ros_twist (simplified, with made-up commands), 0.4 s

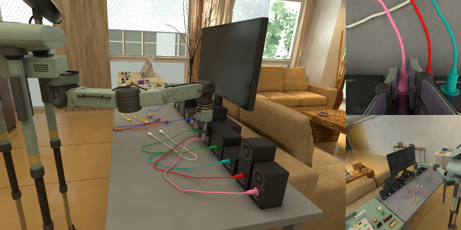R 864 -144 57, 3 0 -100, -1 100 0, 12. Base. Camera 481 -1053 487, 23 92 -32, 97 -23 4

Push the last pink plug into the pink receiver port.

twist: {linear: {x: -0.018, y: -0.001, z: 0.000}, angular: {x: 0.01, y: 0.01, z: 0.00}}
gripper: {position: 0.026}
cmd_vel: {linear: {x: 0.001, y: 0.000}, angular: {z: 0.001}}
